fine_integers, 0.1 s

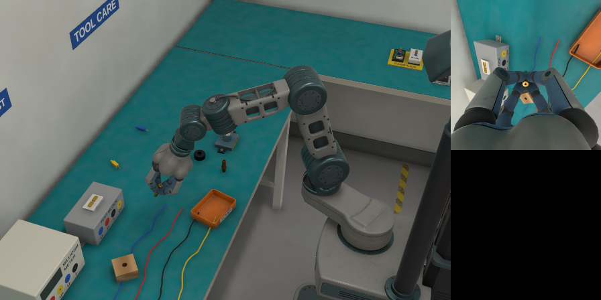R 633 112 154, 39 7 -92, -75 60 -27, 6, tips 0 -13 157, 12 0 157, 0 13 157, -14 0 157. Camera 82 1128 1275, 25 -71 -65, -94 -33 0
63259,11242,15409,-12387,24547,-1622,648,0,-1262,15713,1213,0,15745,0,1286,15699,-1363,0,15729

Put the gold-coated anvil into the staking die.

62601,5673,15745,-10823,24860,-2073,0,0,385,14724,-1411,0,14057,0,-1064,14157,1077,0,14213
